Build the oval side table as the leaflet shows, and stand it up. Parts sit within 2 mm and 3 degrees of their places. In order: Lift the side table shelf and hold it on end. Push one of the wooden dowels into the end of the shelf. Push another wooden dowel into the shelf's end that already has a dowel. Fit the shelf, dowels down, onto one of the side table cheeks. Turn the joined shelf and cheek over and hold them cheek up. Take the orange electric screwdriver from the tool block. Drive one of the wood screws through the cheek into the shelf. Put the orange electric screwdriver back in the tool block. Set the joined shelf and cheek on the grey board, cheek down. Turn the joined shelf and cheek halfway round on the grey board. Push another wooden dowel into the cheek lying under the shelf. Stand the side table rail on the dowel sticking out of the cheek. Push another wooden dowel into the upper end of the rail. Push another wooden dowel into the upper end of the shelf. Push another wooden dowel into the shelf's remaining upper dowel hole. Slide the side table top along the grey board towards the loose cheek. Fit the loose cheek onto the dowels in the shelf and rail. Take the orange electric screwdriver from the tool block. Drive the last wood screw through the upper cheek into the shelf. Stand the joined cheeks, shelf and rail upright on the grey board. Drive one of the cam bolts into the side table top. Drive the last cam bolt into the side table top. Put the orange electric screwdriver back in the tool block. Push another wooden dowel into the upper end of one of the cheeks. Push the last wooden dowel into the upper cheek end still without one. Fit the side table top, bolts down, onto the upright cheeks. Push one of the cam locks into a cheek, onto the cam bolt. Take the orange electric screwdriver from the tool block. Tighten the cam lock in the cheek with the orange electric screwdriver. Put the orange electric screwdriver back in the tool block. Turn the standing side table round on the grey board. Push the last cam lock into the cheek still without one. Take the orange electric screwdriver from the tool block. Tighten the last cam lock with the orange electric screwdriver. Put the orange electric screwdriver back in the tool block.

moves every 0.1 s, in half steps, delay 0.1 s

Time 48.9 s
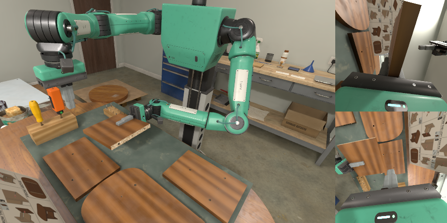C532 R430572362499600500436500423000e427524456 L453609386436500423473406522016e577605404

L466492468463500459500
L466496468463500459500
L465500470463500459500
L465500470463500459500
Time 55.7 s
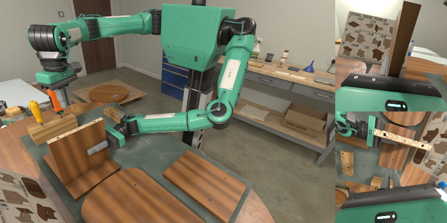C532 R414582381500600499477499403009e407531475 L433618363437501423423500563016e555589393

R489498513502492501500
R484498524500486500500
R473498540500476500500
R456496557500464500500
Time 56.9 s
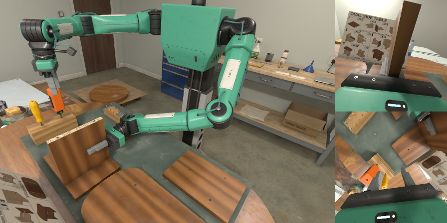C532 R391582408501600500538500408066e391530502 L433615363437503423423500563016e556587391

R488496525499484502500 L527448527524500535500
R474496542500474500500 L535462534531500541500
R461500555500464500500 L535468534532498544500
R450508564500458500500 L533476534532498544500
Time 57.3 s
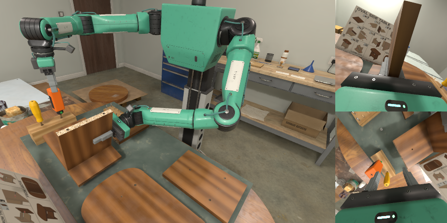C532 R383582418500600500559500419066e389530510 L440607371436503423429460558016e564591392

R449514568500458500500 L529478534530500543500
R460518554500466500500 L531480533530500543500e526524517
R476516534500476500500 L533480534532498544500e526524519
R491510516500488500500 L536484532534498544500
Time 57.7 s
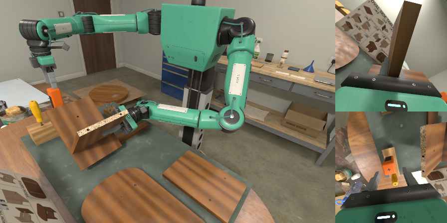C532 R375586427500600500575499434066e386532521 L445604377436501423443432546016e570597396

L536490532533500542500
L536492532533500542500
L533494534532500544500
L533498536534500544500
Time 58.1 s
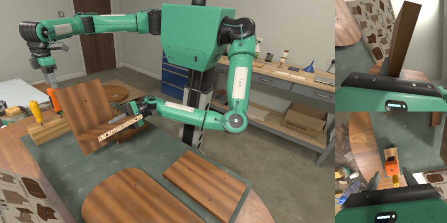C532 R375586428500600500576499435066e386532521 L452603384436501423469408525016e577604403

L533502536535500543500e526526531
L535506534533500542500e526524531
L534504532533500542500e527524534
L533504534533500542500e528524536
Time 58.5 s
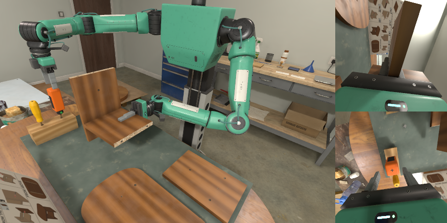C532 R375586428500600500576499435066e386532521 L460606393436501423502400497016e584610410

L533504536532500544500e528522538
L533506536534500544500e530520539
L533506534535502543500e528518536
L533506534533502540500e531516535
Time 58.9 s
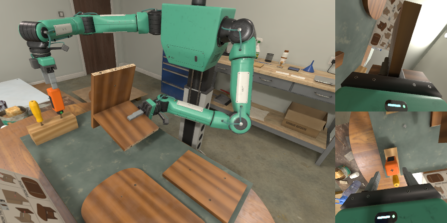C532 R375586428500600500576499435066e386532521 L466608399435500424530408474016e591614419

L534506532533500540500e528514536
L533504534533500542500e528514536
L533506536533500542500e529512534
L533508536532502539500
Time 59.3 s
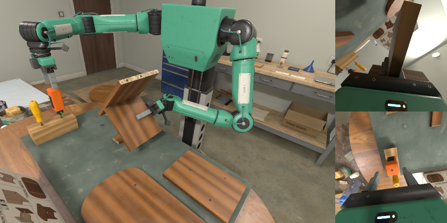C532 R375586428500600500576499435066e386532521 L473610408435500424558435451016e598618427

L533508534532502539500
L533508534533502540500
L533506534533500540500
L533506534532500539500e527502527
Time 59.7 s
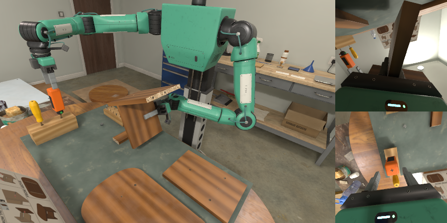C532 R375586428500600500576499435066e386532521 L479613414435500424571466439016e606619436

L531508533530502539500e527500521
L527512527525502533500e524500518
L522516522519502525500e519500514
R504496501 L515518513508500513500e510498507
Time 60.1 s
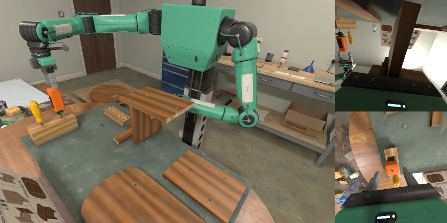C532 R375586428500600500576500435066e386532521 L485616420435500424576499435016e611619441

L507516504
L502510501
hold
hold
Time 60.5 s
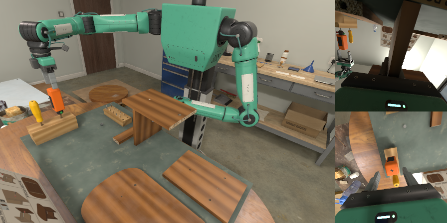C532 R375586428500600500576500435066e386532521 L485619421435500424576500435016e612619442

hold
hold
hold
R506496502 L504496499496500501500
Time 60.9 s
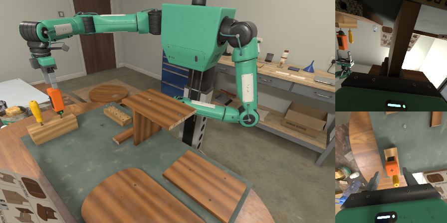C532 R375586428500600500576500435066e386532521 L485619421435499424576500435016e612619442

hold
hold
R504496499
hold
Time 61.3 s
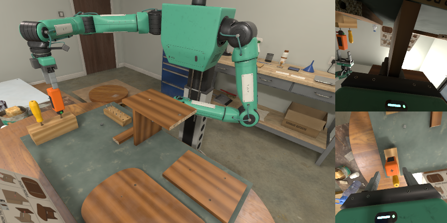C532 R375586428500600500576499435066e386532521 L486619421435499424576500435016e612619442

R504500499
R505514497500498500500
R506532495500496500500
R504550495501496503500
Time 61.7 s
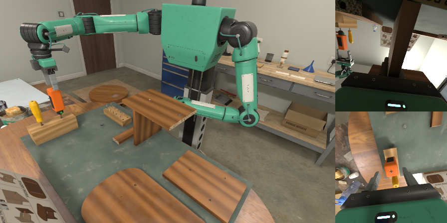C532 R375591427500600500577500436066e387533520 L486619421435499424576500435016e612619442

R503564497
R504566499500498500500
R503564503
R503552503
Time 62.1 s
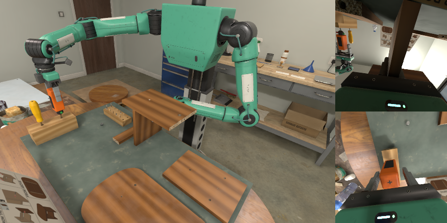C532 R375604427500600501578500437066e387539519 L486619421435500424576500435016e612619442

R504538501
R504518499
hold
hold
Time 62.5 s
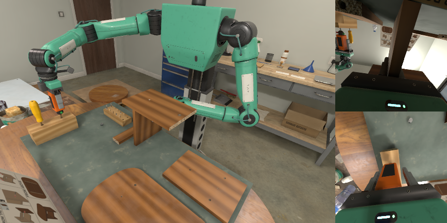C532 R375610427500600500578500437066e388542518 L486619421435499424576500435016e612619442

R504496501500500500460
R504496501500500500460
R502496501500500500460
R502496501500500500460
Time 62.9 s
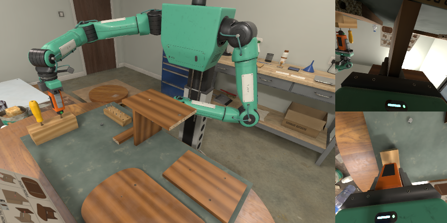C532 R375610427500600500578500437042e388542518 L486619421435499424576500435016e612619441

R504494501499500502490
R504476501499500502490
R502452501500500500490
R504426501
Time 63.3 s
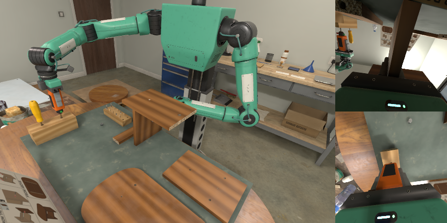C532 R375606427500600501578500437042e388540519 L486619421435499424576500435016e612619441

R508414502
R522418509
R543432518
R569456528500502500500 L503496499496500499500
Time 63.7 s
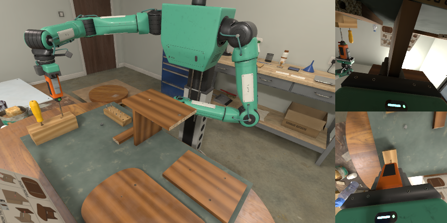C532 R380590429500600500578500437042e386534522 L486619421435499424576500435016e612619441

R589480537e495488530
R598500542
R600510542
R599520540500502500500
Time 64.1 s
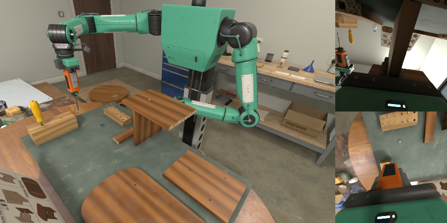C532 R400589437500600500577500436042e385533529 L486619421435499424576500435016e612620441

R597526539
R596526541
R594522541
R595516539500502500500
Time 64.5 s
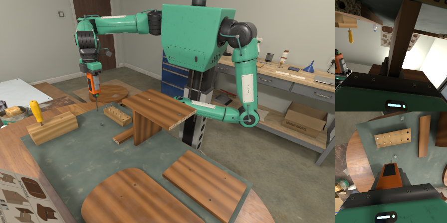C532 R422595447500600500576500435042e385536532 L486619421435499424576500435016e612620441

R589512537 L504498501
R569508528
R548502520
R526500510
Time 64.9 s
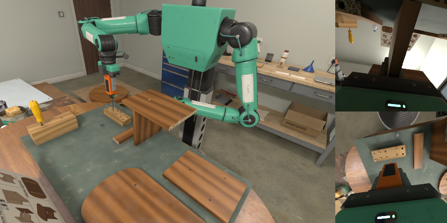C532 R435597452499600499576500435042e386539531 L486619420435499424576500435016e612620441

hold
hold
hold
hold
hold
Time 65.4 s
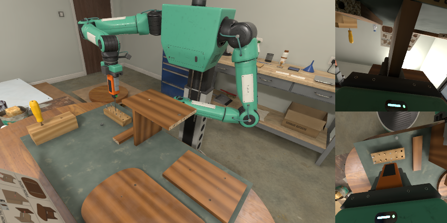C532 R436597452500600500576500435042e386539531 L486619421435499424576500435016e612620441

hold
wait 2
R504500499
R504502499
R504506501
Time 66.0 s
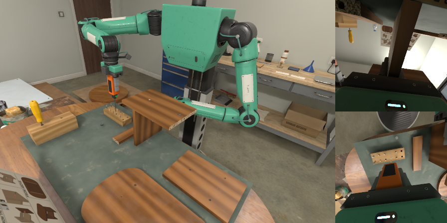C532 R436598452500600500576500435042e386540531 L486619421435498424576500435016e612620441

R504508501
R504508501
R504506501
R504506501
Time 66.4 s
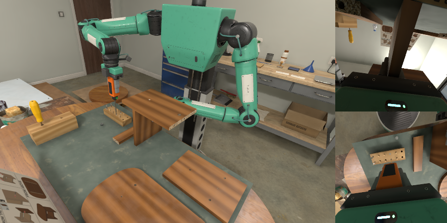C532 R436601452500600500576500435042e386541531 L486619421435498424576500435016e612620441

R504506501
hold
R502500501 L502498501
hold
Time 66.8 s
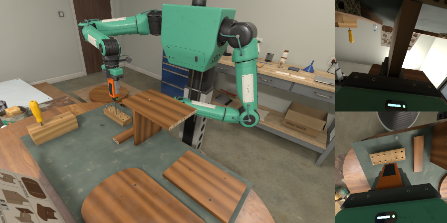C532 R436602452500600499576500435042e386541531 L486619421435498424576500435016e612620441

hold
R504496501
R504490501
R502482501
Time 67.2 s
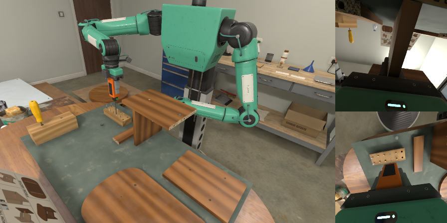C532 R436601452500600500576500435042e386541531 L486619421435498424576499435016e612620441

R502476501
R504466501e499482496
R504452499e497474495
R510440495e499472485
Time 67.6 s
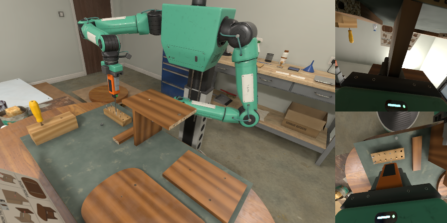C532 R436594452500600500576500435042e386537530 L486619421435498424576499435016e612619441

R521430488
R532420479
R540412473502500501500
R546408468
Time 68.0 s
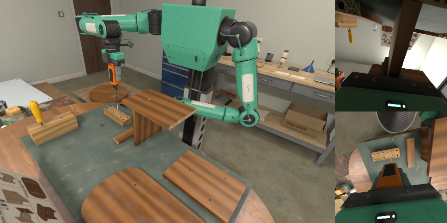C532 R442578448500600500576500435042e386531521 L486619421435498424576499435016e612619441

R548410467
R550414468
R551414466e519448433
R554416463501500498500e525432435
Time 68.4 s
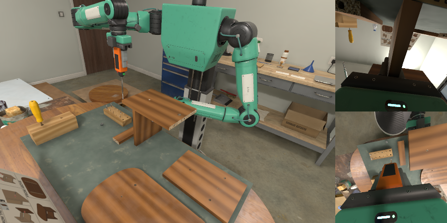C532 R453558440500600501576500435042e390521506 L486619421435498424576499435016e612619441

R556420461e530424438
R560426458e538432434
R565432456e543430436
R572448452500500500500e550432434
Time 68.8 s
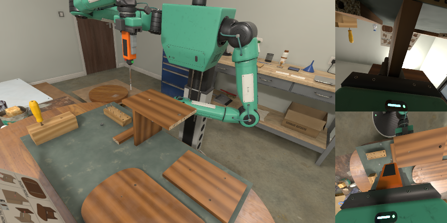C532 R467541429501600501576500435042e398504492 L486619421435498424576500435016e612619441

R575468448e554454429
R575500448e552484428
R567526454e545504437
R551532466
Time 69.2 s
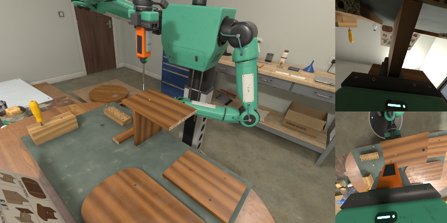C532 R482542419500600502576501435042e410499477 L486619420435498424576500435016e612619441

R532524479
R517512493501500498500
hold
hold
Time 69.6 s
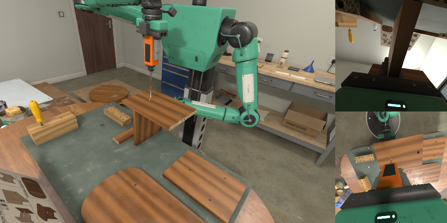C532 R486546416501600502576500435042e413500472 L486619420435498424576500435016e612619441

hold
hold
hold
R499496504
hold
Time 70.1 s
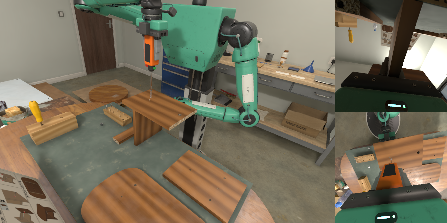C532 R486546416501600502576500435042e413500472 L486619420435498424576500435016e612619441

hold
hold
R498500512497500501500
R494504519
